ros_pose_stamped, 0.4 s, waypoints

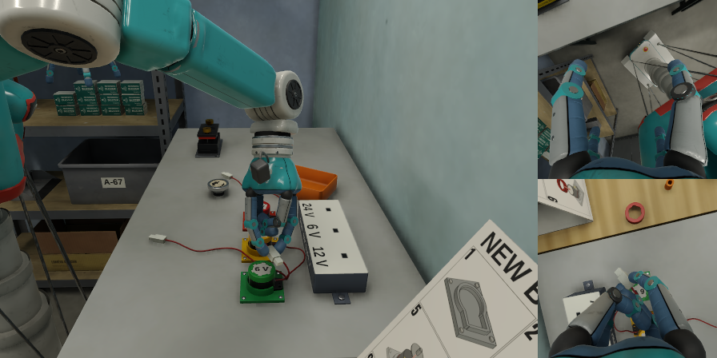R 429 -531 108, -22 -37 -90, -12 93 -35, 0, tips 0 24 80, 12 0 126, 0 -4 97, -12 0 125. L 277 87 254, 0 0 -100, 0 -100 0, 126, tips 0 73 123, 73 0 123, 0 -73 123, -73 0 123. Base. Camera 194 -931 441, 45 78 -44, 87 -49 1
right_pose: {position: {x: 0.4287, y: -0.5313, z: 0.1083}, orientation: {x: 0.041, y: -0.975, z: 0.185, w: 0.118}}
right_gripper: {position: 0.0000}
right_thumb: {thumb_x: 0.0000, thumb_y: 0.0237, thumb_z: 0.0804}
right_index: {index_x: 0.0115, index_y: 0.0000, index_z: 0.1258}
right_middle: {middle_x: 0.0000, middle_y: -0.0043, middle_z: 0.0967}
right_ring: {ring_x: -0.0118, ring_y: 0.0000, ring_z: 0.1249}
left_pose: {position: {x: 0.2767, y: 0.0871, z: 0.2540}, orientation: {x: 1.000, y: 0.000, z: 0.000, w: 0.000}}
left_gripper: {position: 0.1261}
left_thumb: {thumb_x: 0.0000, thumb_y: 0.0727, thumb_z: 0.1231}
left_index: {index_x: 0.0728, index_y: 0.0000, index_z: 0.1231}
left_middle: {middle_x: 0.0000, middle_y: -0.0728, middle_z: 0.1231}
left_ring: {ring_x: -0.0728, ring_y: 0.0000, ring_z: 0.1231}
base: {forward: 0.0000, left: 0.0000, turn_left: 0.000}

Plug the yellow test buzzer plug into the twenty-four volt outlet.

right_pose: {position: {x: 0.4587, y: -0.5115, z: 0.1085}, orientation: {x: 0.355, y: -0.914, z: 0.170, w: 0.094}}
right_gripper: {position: 0.0001}
right_thumb: {thumb_x: 0.0000, thumb_y: 0.0233, thumb_z: 0.0847}
right_index: {index_x: 0.0031, index_y: 0.0000, index_z: 0.1212}
right_middle: {middle_x: 0.0000, middle_y: -0.0105, middle_z: 0.0884}
right_ring: {ring_x: -0.0035, ring_y: 0.0000, ring_z: 0.1211}
left_pose: {position: {x: 0.2768, y: 0.0870, z: 0.2538}, orientation: {x: 1.000, y: 0.000, z: 0.000, w: 0.000}}
